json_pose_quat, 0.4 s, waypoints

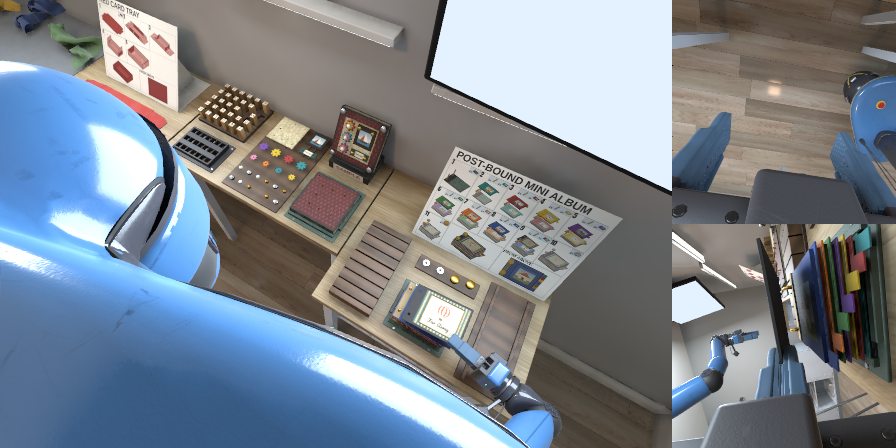R 346 -143 93, 25 96 -12, 0 -12 -99, 2. L 258 698 200, 0 0 -100, 0 -100 0, 94. Base. Camera 85 35 938, 40 25 -88, 54 -84 0
{"right": {"position": [0.346, -0.143, 0.093], "rotation": [0.657, -0.743, 0.084, -0.097], "gripper": 0.002}, "left": {"position": [0.258, 0.698, 0.200], "rotation": [0.000, 1.000, 0.000, 0.000], "gripper": 0.094}, "base": [0.000, 0.000, 0.000]}

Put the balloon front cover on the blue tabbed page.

{"right": {"position": [0.346, -0.122, 0.092], "rotation": [0.656, -0.743, 0.087, -0.100], "gripper": 0.000}}
